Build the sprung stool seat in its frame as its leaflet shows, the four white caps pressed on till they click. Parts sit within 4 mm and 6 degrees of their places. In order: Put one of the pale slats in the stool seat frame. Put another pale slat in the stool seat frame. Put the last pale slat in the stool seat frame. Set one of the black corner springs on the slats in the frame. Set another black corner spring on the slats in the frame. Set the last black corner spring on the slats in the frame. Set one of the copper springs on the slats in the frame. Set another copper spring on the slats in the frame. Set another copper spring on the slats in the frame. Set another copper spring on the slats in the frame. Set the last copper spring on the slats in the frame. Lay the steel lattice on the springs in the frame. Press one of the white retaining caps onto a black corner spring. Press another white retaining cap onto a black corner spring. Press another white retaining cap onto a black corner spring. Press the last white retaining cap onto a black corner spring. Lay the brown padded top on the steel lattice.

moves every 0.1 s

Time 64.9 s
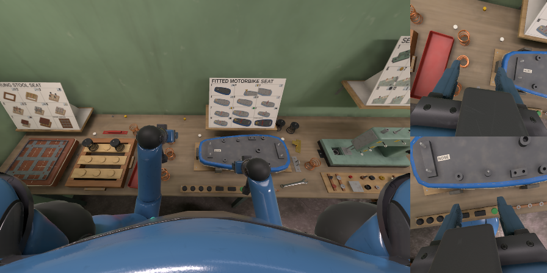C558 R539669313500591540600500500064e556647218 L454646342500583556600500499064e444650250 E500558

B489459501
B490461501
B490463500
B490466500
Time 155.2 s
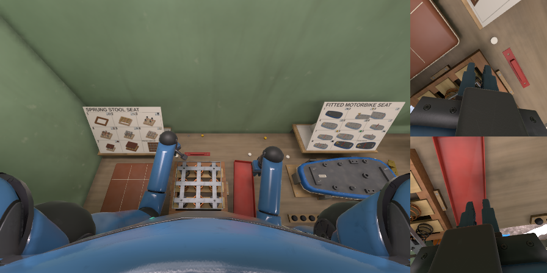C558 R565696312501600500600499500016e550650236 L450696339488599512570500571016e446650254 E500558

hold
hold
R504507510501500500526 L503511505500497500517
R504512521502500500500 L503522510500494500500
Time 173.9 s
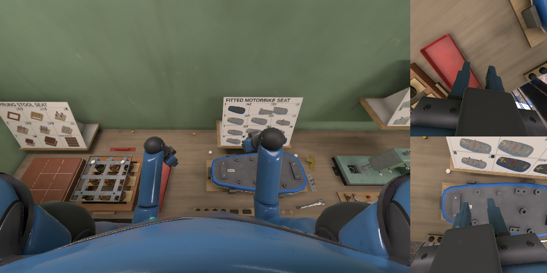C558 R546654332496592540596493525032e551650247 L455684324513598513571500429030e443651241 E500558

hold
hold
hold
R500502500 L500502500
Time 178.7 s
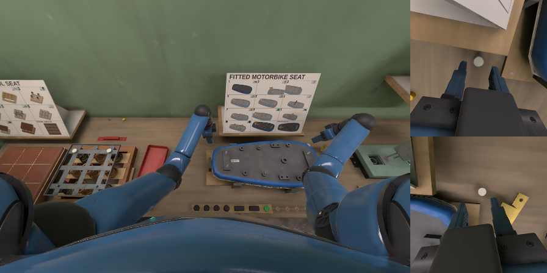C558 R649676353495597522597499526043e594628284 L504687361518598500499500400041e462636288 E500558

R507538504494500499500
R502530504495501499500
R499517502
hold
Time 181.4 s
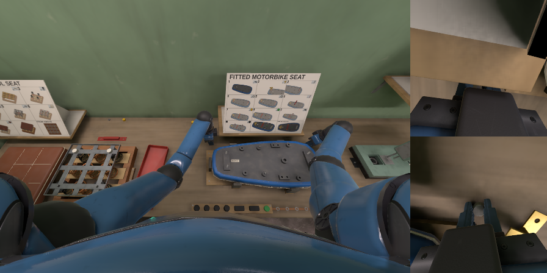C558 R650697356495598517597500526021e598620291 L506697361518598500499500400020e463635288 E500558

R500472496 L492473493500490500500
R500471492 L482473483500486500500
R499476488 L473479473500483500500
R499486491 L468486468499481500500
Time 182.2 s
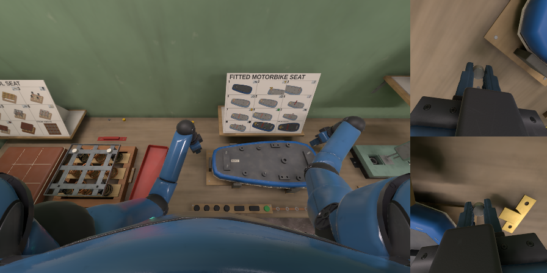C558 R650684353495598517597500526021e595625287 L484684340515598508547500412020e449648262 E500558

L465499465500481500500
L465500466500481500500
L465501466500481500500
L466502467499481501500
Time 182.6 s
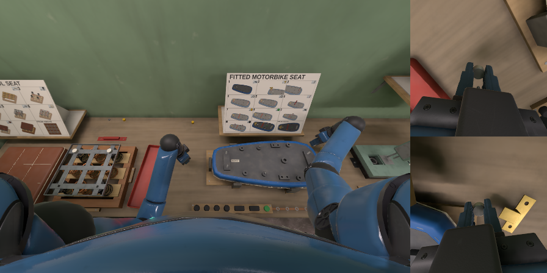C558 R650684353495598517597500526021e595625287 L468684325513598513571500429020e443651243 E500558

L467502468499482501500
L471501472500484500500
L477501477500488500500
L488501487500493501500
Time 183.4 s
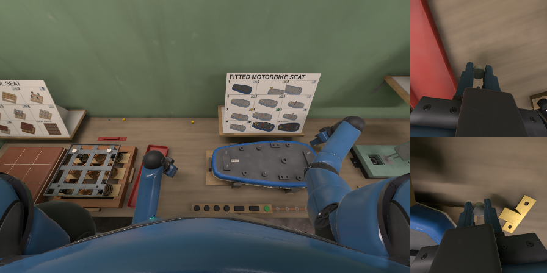C558 R650684353495598517597500526021e595625287 L455684311508598515587500450020e440649226 E500558

L500500500
R499498499 L500499500
R500493500e499494500 L500494500e500494501
R500487500e500486500 L500487500e500486500
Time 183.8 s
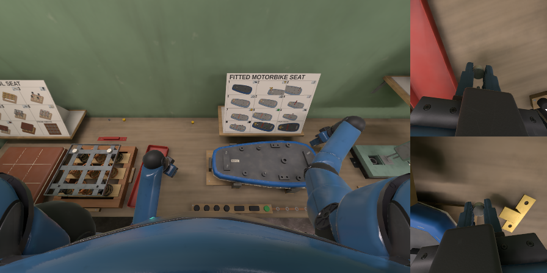C558 R649684353496598517597500526021e595625287 L455684311508598515587500450020e441649226 E500558

R500481500e500481500 L500481500e500481501
R500477499e500481500 L500476499e500481502
R500476500e500481500 L500476499e500481502
R500479500e500481500 L500479500e500481501
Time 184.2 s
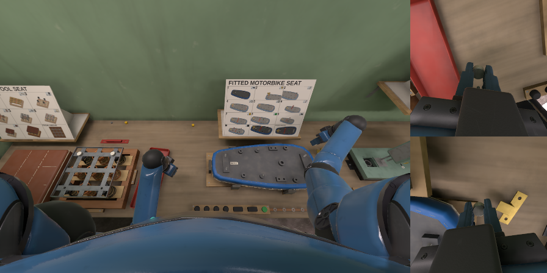C558 R650683353496598517597500526021e595625287 L455683311508598515587500450020e441649226 E500558

R500480500e500481500 L500481500e500481501
R500481500e500481500 L500481500e500481501
R500482500e500481500 L500482500e500481500
R500481500e499481500 L500481500e500481500
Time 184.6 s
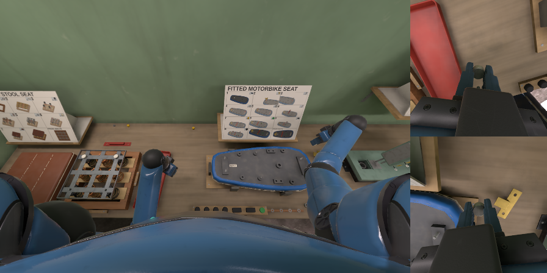C558 R650683353495598517597500526021e595625287 L455683311508598515587500450020e441649226 E500558

R500480500e499481500 L499481500e500481500
R499481500e499481500 L499481500e500481500
R499481500e499481500 L500481500e500480500
R500481500e500480500 L500480500e500480500
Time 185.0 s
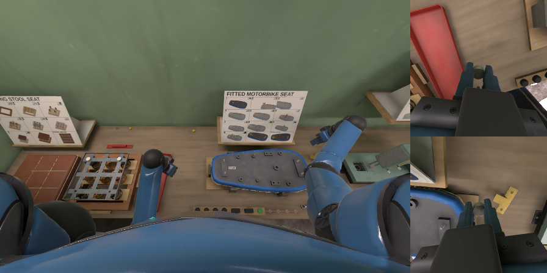C558 R649683353496598517597500526021e595625287 L455683311509598515587500450020e441649227 E500558

R500481500e500480500 L500481499e500480500
R500483499e500481500 L500483499e500480499
R500487499e500482500 L500488500e500481499
Re500489500 L500494500e500489499
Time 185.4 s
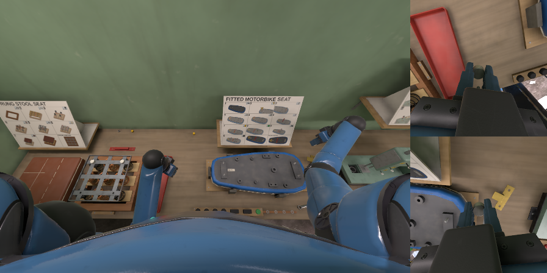C558 R649684353495598517597500526021e595625287 L455684311508598515587500450020e441649226 E500558

R500498500
hold
hold
hold
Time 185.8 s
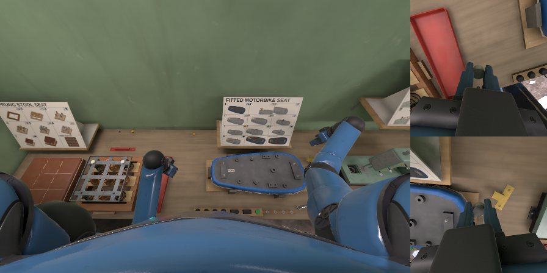C558 R649684353495598517597500526021e595625286 L455684311508598515587500450020e440649226 E500558

B500501500
B500505500
B499510500
B498516500
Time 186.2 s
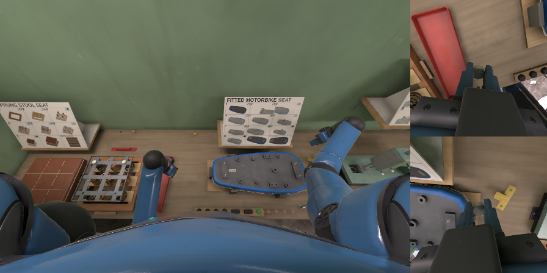C558 R649685352495598517597500526021e595625287 L454684311508598515587501450020e440649226 E500558

B497522500
B497528500
B496532500
B496537500
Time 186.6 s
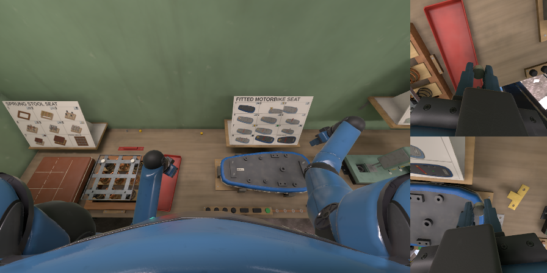C558 R649684353495598517597500526021e597625287 L454684311508598515587500450020e442649226 E500558

B496542500
B495546500
B494549500
B494553500
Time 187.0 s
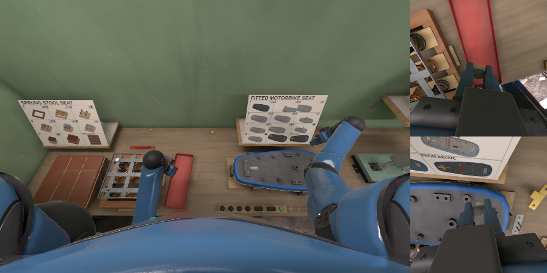C558 R649685353495598517597500526021e598625287 L454684311508598515587500450020e443649226 E500558

B494556501
B493558501
B493559500
B494560500
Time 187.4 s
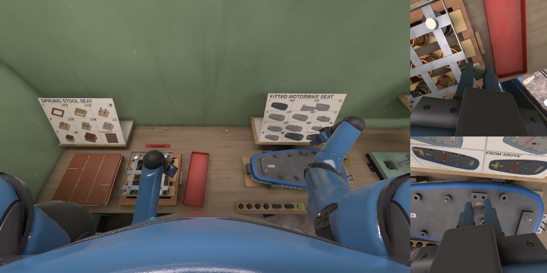C558 R650684353495598517597500526021e599625287 L455684311509598515587500450020e444649226 E500558

B494561500
B493561500
B493560500
B494559500
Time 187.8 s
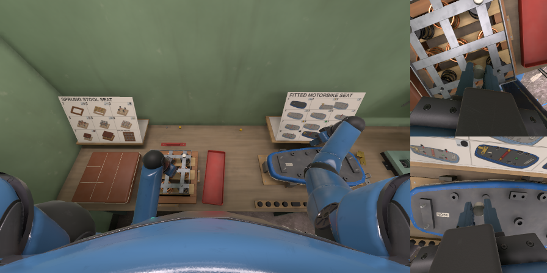C558 R650684353496598517597500526021e599625287 L455684311509598515587500450020e444649226 E500558

B494557500
B494554500
B494552500
B494548500
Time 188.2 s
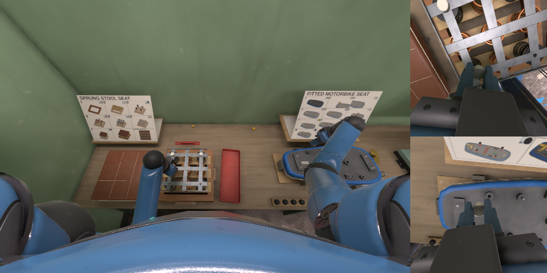C558 R650684353496598517597500526021e598625287 L455684311509598515587500450020e444649226 E500558

B495544500
B496540500
B496536500
B496531501
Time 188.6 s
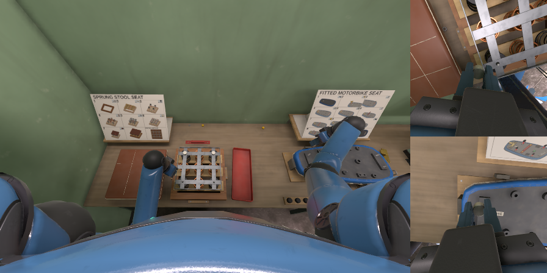C558 R650684353496598517597500526021e598625287 L455684311509598515587500450020e443649226 E500558

B497525501
B498519500
B499514499
B499508500
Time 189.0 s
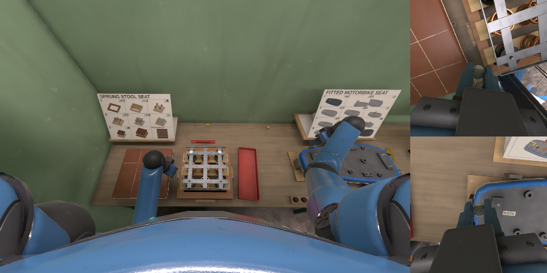C558 R650684353496598517597500526021e596625287 L455684311509598515587500450020e442649226 E500558

hold
hold
L514507497
L527514494
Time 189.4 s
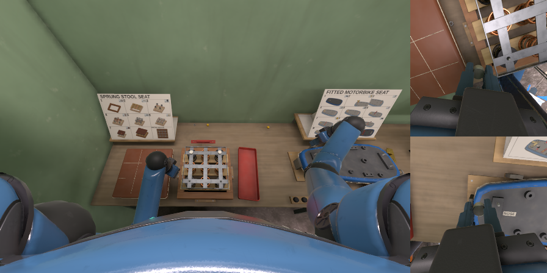C558 R649684353495598517597500526021e595625287 L458687310508599515587501450020e439649225 E500558

L537516492500501500500
L542516491
L536516492
L526514496
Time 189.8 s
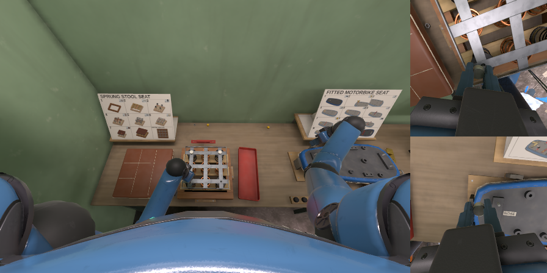C558 R650684353496598517597500526021e595625287 L475694307508599515586501450020e435649227 E500558

L514508499
hold
L500500499
hold
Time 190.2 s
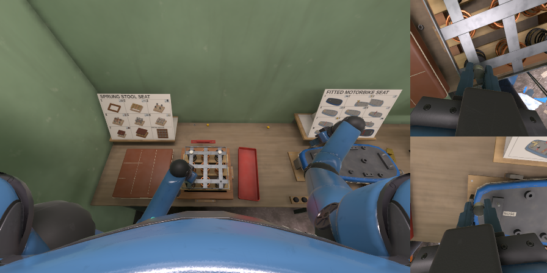C558 R649684353495598517597500526021e595625287 L477695306508599515586500450020e435649228 E500558

hold
hold
L498505498
L496511496
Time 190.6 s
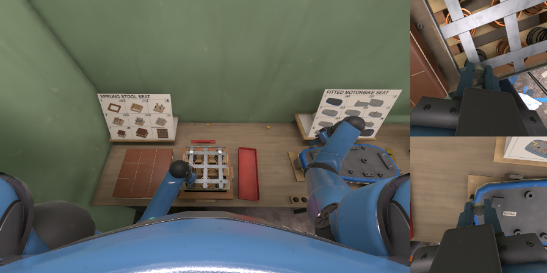C558 R649684353495598517597500526021e595625287 L476697306508599515586500450020e434649227 E500558

L497510497
L499507498
L499506499
L500505500
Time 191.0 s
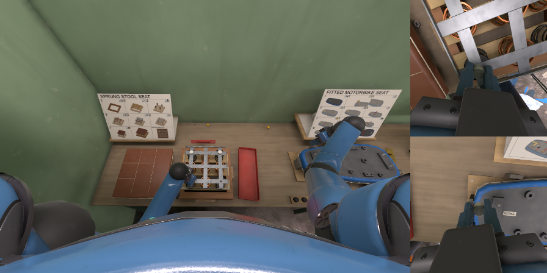C558 R650684353495598517597500526021e595625287 L476701305508598515586500450020e434649226 E500558

L500503500
hold
hold
L500503500
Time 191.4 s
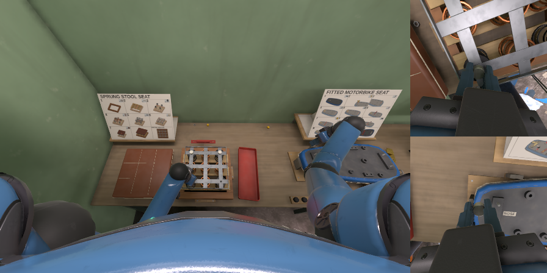C558 R649684353495598517597500526021e595625287 L476701305508598515586500450020e434649226 E500558

L500507500
L500508500
L500509500
hold
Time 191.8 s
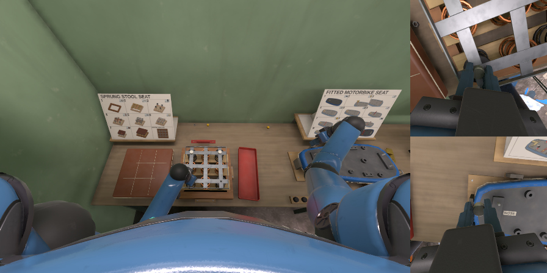C558 R650684353495598517597500526021e595625287 L476703306509598516586501450020e434649226 E500558

hold
hold
L500505500
L500502500499500500511
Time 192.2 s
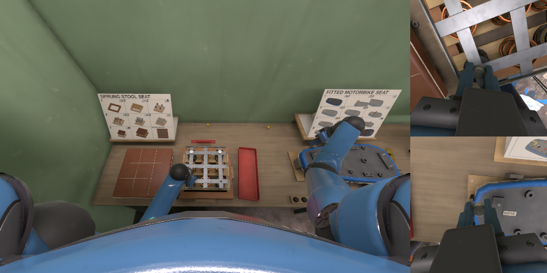C558 R649684353495598517597500526021e595625287 L476702306509598516586500450020e434649226 E500558

L500501500
hold
hold
R498500499 L500497500
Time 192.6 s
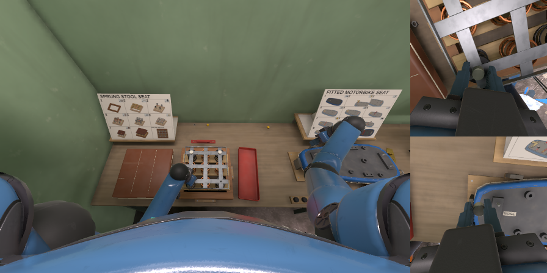C558 R649684353495598517597500526021e595625286 L476703305509599515586500450031e434649225 E500558

R486502495 L498486500500502500500
R472505490 L492476501500504500500
R461506486 L475481503500507500500
R454506483 L459492506500510500500
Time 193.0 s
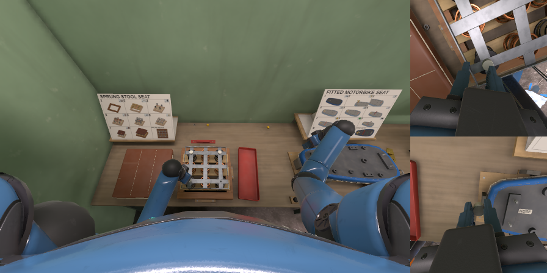C558 R636686348496598517597500526021e586634281 L468695306510598514582500442031e435648224 E500558

R450506483 L452502508500511500500
R450505483 L453509509500511500500
R451505483 L461511507500509501500
R452505483 L472508505500507501500
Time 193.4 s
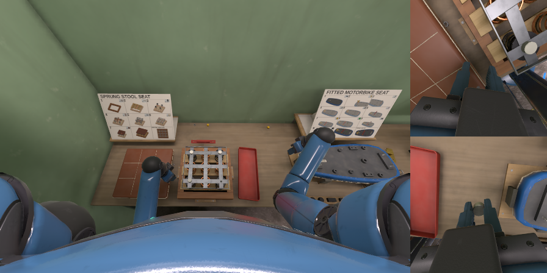C558 R614688340496598517597499526021e571644269 L450698310513598512572499431031e442648223 E500558

R452505483 L485504503
R451504483
R451503482
R451502482
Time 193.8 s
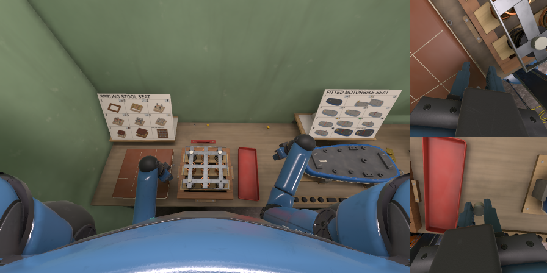C558 R592690332496598517597499526021e558649256 L447699310512599512571500429031e443649224 E500558

R450502483
R451501484
R452501483
R451501483 L500500500
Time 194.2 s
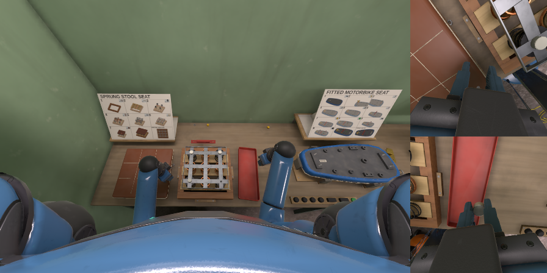C558 R570690324496599517597499526021e550651242 L447699310512599512571500429031e443649223 E500558

R451501484
R451501484
R451500483500501501500
R451500483
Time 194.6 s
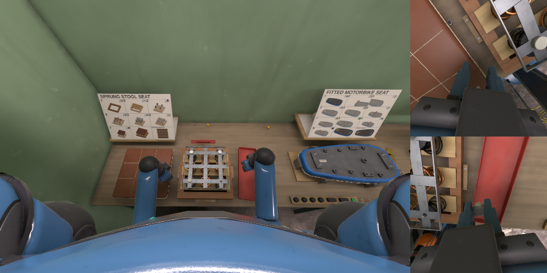C558 R549690317496599517597499525021e550650230 L447699310512599512571500429031e443649224 E500558

R451501484 L500500500
R450502485
R450503485
R452506485
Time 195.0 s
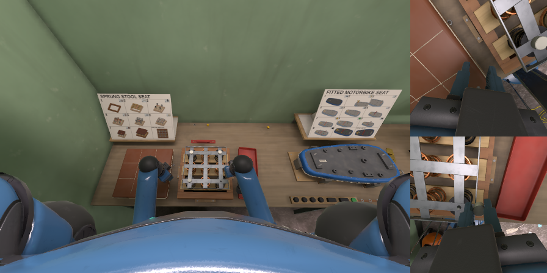C558 R527691310496598517597499525021e556649226 L447699310512599512571500430031e443649224 E500558

R462511489
R474514494
R487509498
R496503500
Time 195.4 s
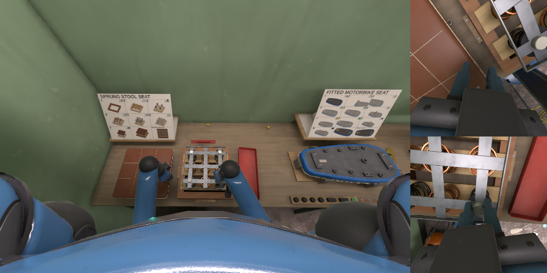C558 R517696307496598517597500525021e558649228 L447699310512599512571500429031e443649223 E500558

hold
hold
R501505496
R502510493
R501509495
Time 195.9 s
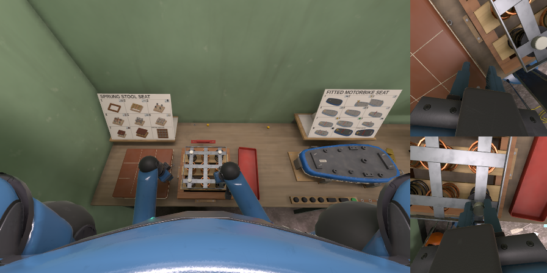C558 R518698305496598517597500525021e559649226 L447699310512599512571500429031e443649223 E500558

R500506498
R500506499
R500506500
hold
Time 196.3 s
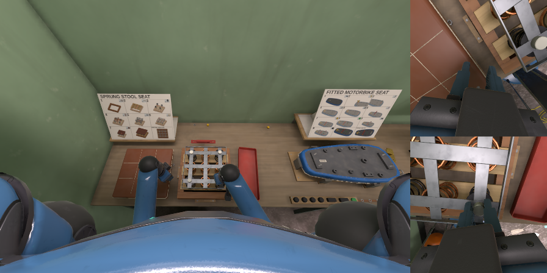C558 R518701305495598517597500525021e560649226 L447699310512599512571500429031e443649223 E500558

hold
hold
R501503500
R500507500
R500508501
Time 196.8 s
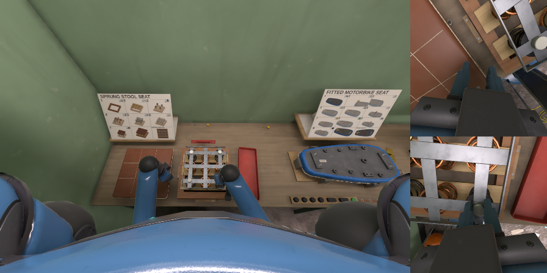C558 R518702305495598517597500525021e560649226 L447699310512599512571500429031e443649224 E500558

R500509500
R500509501
hold
hold
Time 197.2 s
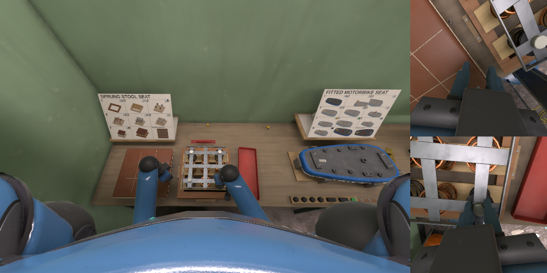C558 R518702306495598517597500525021e560649227 L447699310512599512571500429031e443649224 E500558

R501505500
R501502500499500500510
hold
hold
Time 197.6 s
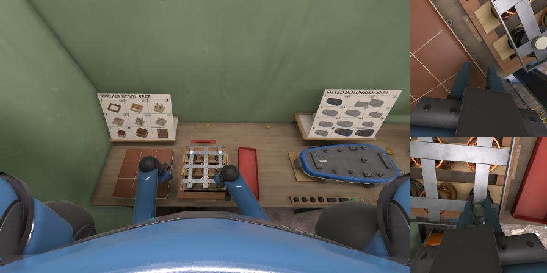C558 R518702305495598517597500525021e560648226 L447699310512599512571500429031e443649223 E500558

R500501500
hold
hold
hold
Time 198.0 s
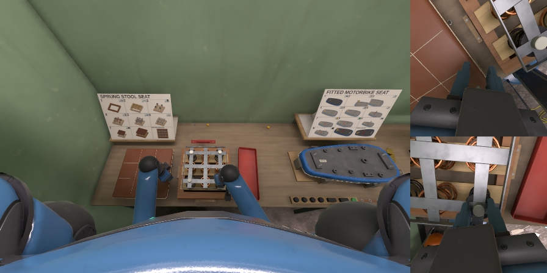C558 R518703305495599517597500525031e560649226 L447699310512599512571500429031e443649223 E500558

R500500500
R500498500500499500500 L498501500500501500540
R498487500500496500500 L485504502500504500540
R493476502500492500540 L471507505500508501540
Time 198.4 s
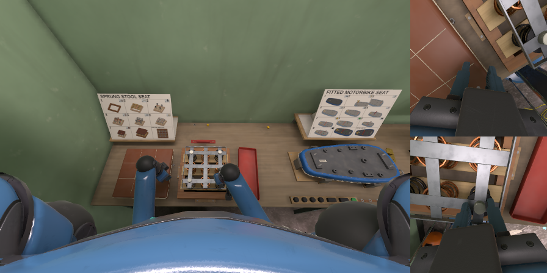C558 R517699305495599516596500529031e559649226 L443700311513599511568500426038e444649225 E500558

R480478505499487500540 L459508508500511501540
R468485509499483499540 L450508509499513501540
R463492511499482499540 L446508509499514502534
R462497511498482500539 L445506510499514502500
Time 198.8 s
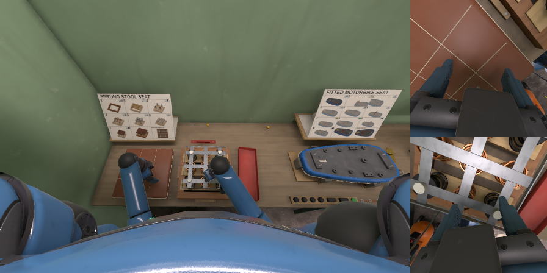C558 R503693309492599513585500552076e555650236 L421704314513599508551500414094e445650235 E500558

R462499511499482500500 L446504509499514502500
R462499510499482500500 L446502509500514502500
R462500510499482500500 L446501508500514502500
R463500510500482500500 L445500509499515502500
